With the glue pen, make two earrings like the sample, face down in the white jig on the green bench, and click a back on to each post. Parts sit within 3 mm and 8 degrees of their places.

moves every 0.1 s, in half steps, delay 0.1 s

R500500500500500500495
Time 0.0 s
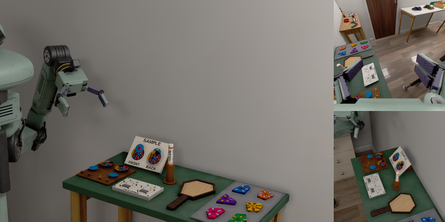C517 R443622652549551429417502444120e381670724

R502506504506502498500
R506516508516506492485
R510528514528510489500
R511538520538514485484
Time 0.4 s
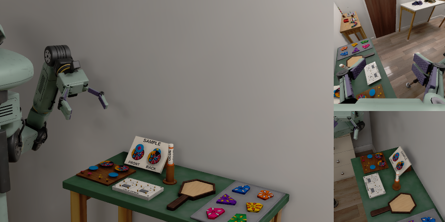C517 R444625653549557434415512448105e382670724

R513542522544516483500
R513544524544518483482e508488500
R515546526546520485500e484478506
R515544526548522487484e464466511
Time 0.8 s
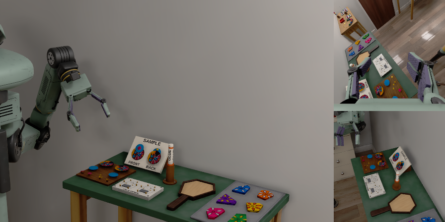C517 R447634658548569446413534465086e384669724

R513544526548522487500e454456509
R513544526546524489483e452454507
R513544524546524491500e458450505
R513544526546526493484e468454503
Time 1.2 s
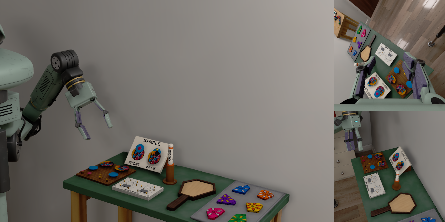C517 R450643664546581464412548496066e376661726

R513544526546528495500e474454501
R513544524544528497483e476458501
R513544524544526497500e488466500
R513544526546528499484e490460500
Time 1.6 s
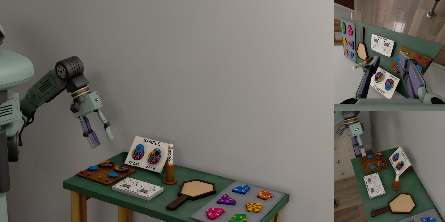C517 R453653669543589484416546530045e370651726

R515542526546528503500e492454502
R513542526544528505484e506464500
R513542524542528505500
R513538522540526507494e512472502
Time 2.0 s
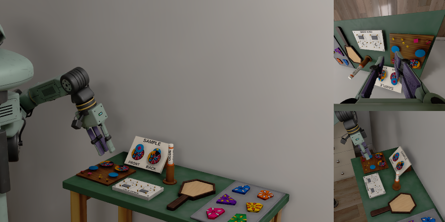C517 R456663675540592506425528560024e369644726

R509530518532522507500e506464498
R506520512522516505500e502476498
R504512508512508502500
hold
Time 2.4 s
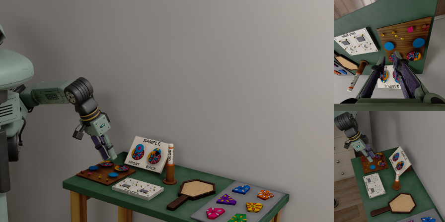C517 R458669678537591519435511575021e371638726

hold
R498500498
R492504500496494504500
R482508501490488508500
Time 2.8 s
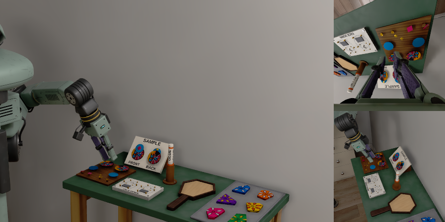C517 R457669678537591520434510575021e371638726

R474512501486482512500
R468516501484476516500e482486497
R464518501482474517500e476482495
R462518501481474519500e480488495
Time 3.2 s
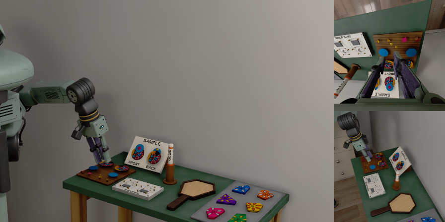C517 R452672679525596514423511563021e369637725

R464516501483474520500e480478493
R466518501485474520500e476462489
R468518501487474520500e480472493
R474518499487476518500e494488496
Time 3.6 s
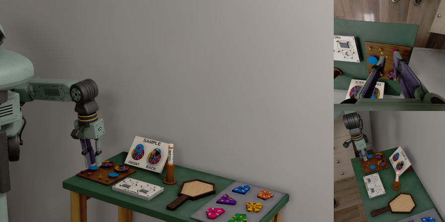C517 R444676679510599506411506545021e364632724

R486518500492482514500
R494514500494488510500
R498508500
R500502500500498502500
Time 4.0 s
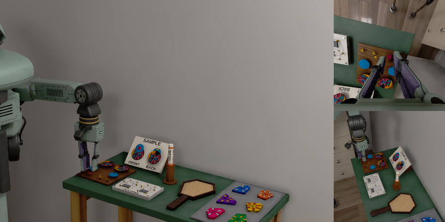C517 R441679679500600500406500534021e363630724

hold
hold
R500508500
R500514500
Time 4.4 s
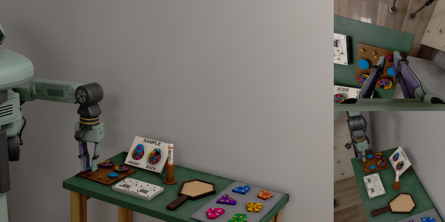C517 R441679679500600500406499533021e364630724

R500516500
R502514500
R500508500
hold
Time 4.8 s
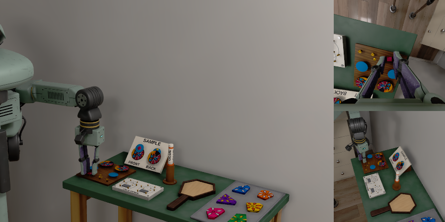C517 R441683679500600500406500533021e364631724

R500500500
R500500500500502498489
hold
R500500500500500500500
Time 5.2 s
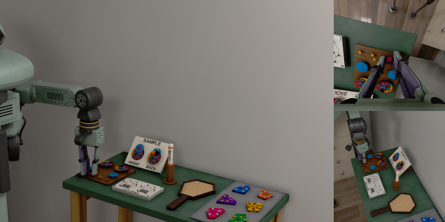C517 R441683679500600500406500534019e363632724

hold
hold
hold
R504482500500502500500
R512466496500508500500
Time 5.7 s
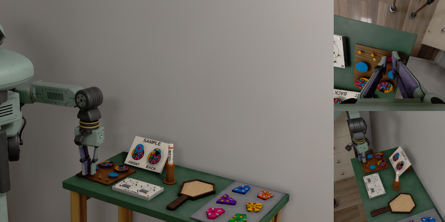C517 R441683679500600500406500534012e363632724

R532472485500524500500
R555488476500540500500
R565496472500548500500
R567498472500550500500
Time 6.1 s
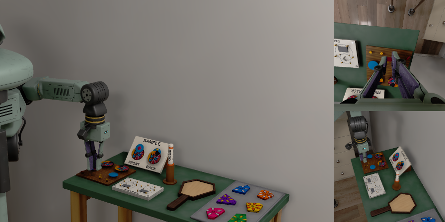C517 R448678676500600500413500549012e373630725

R567500472500548500500
R569500470500550500500
R569500470500550500500
R567498470498550498500
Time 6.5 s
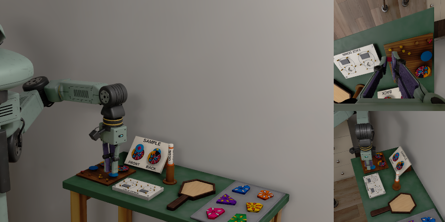C517 R463677670499600500437499578012e392630724

R561502474498546498500
R551506479500542498500
R530512487502532498500
R510516494500520498500
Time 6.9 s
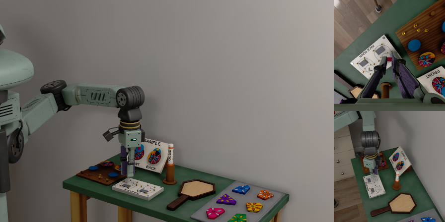C517 R477678664500600500471500596012e409633721

R502512500
R500504500500502500500
hold
R500500500500500500500
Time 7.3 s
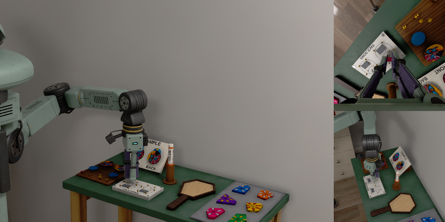C517 R477680664500600500476500597012e409634721

hold
hold
R500506500
R500512500
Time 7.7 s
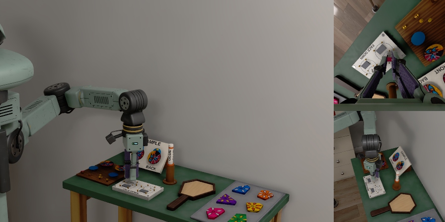C517 R477680664500600500477500597012e409634721

R500516500
R500514500
hold
hold
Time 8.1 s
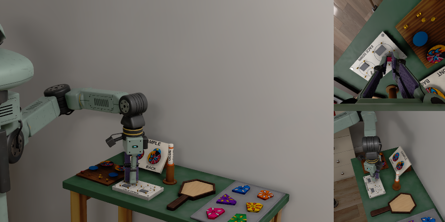C517 R477683664500600500476500597012e409636721

R500500500
hold
R500500500500500500504
hold
hold
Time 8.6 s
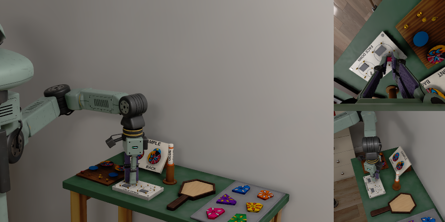C517 R477683664500600500476500597015e409636721

hold
hold
hold
R496482502500496500500
R490464504500490500500
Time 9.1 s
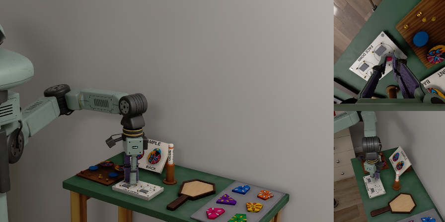C517 R477683664500600500476500597016e409636721

R474468511500474500500
R457486521500458500500
R451496525500450500500
R451498523500448502500
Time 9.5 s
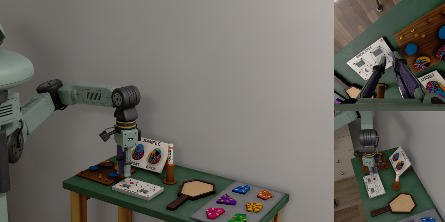C517 R469678667501600500450500587016e399631723

R451498523500448502500
R449500525500448500503
R449500525500448500500
R449498525500446502500
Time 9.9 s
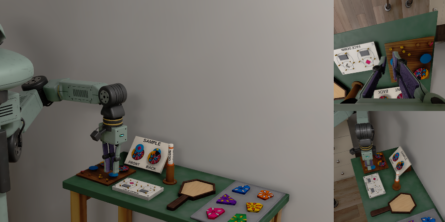C517 R458677673501600500420500560019e385629725

R451498523500448502500
R449500523500448500500
R451500525500448500500
R449498525498448500500
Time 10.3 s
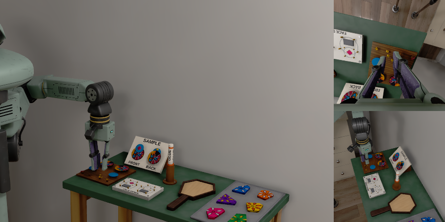C517 R449677677501600500405500530019e374627724

R449500523498448500500
R451500523500448502500
R457504521500450502500
R468508517500456500500
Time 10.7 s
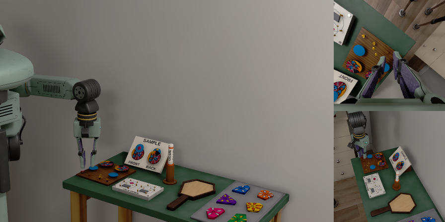C517 R438677682500600500400500491019e358626722

R480514509500466500500
R492514504500478502500
R500510500500490502500
hold
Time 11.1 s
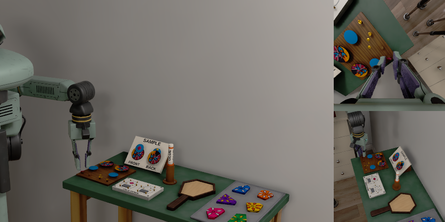C517 R434680683500600500405500468019e351625719

R500500500
hold
R500502500
R500508500
R500516500
R500520500
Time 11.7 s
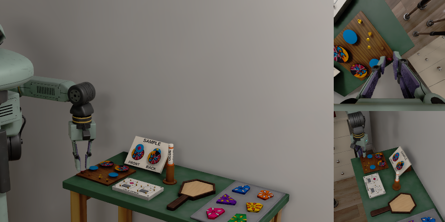C517 R434681683500600500405500468019e351626719

R500518500
R500510500
hold
hold
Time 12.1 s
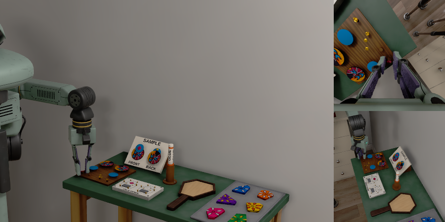C517 R434684683500600500405500469019e351627720

R500500500500500500492
hold
hold
hold
hold
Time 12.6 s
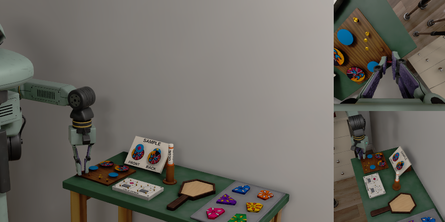C517 R434684683500600500405500469012e351627720

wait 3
R500482500500498500500
R504464498500494500500
R510466490500484500500
R516480484500474500500
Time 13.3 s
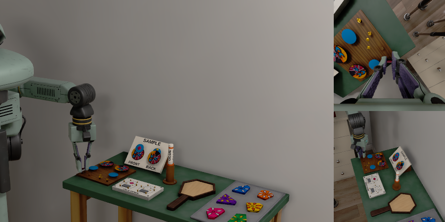C517 R434680683500600500406500467012e352625719

R520492483500470500500
R522498483500468500500
R523500481500466500500
R521500481500468500500
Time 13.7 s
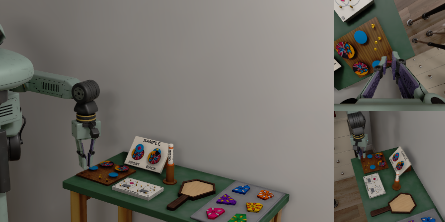C517 R439678680500600500415500447012e357618719

R520504483500468498500e534496503
R520508483500470498500e534518513
R512520488500480500500e526518511
R506530494500488500500e516514506
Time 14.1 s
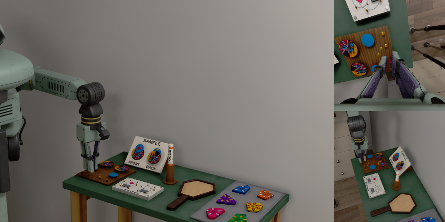C517 R443679676500600500430500429012e364617720

R502526498e506510504
R500518498
R500510500
R500504500500500500507
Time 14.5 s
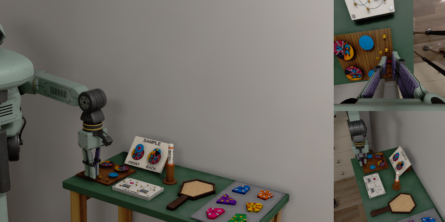C517 R444684675500600500434500425012e367619721

hold
hold
hold
hold
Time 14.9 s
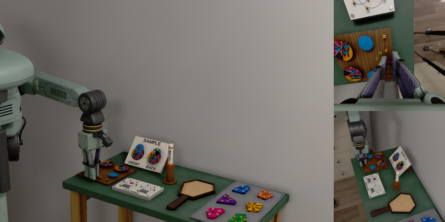C517 R444684675500600500434500425014e367619721

hold
hold
hold
R498500502
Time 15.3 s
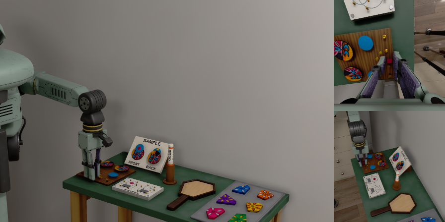C517 R444684675500600500434500425019e367619721

R496500504
hold
hold
hold
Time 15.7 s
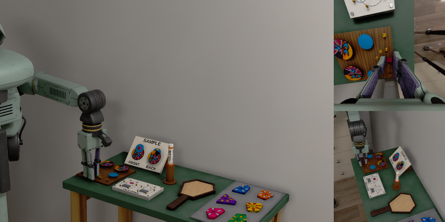C517 R444684675500600500434500425019e366620721

R500502500500504500500
R500502500500508500500
R500502498500508500500
R500500498500506500500
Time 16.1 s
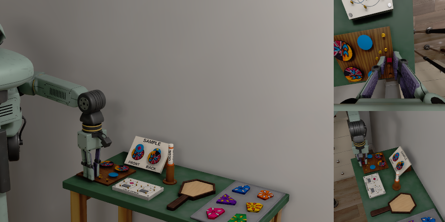C517 R444685675500600500431500428019e366620721

R500500500
hold
R500500500500500500491
hold
hold
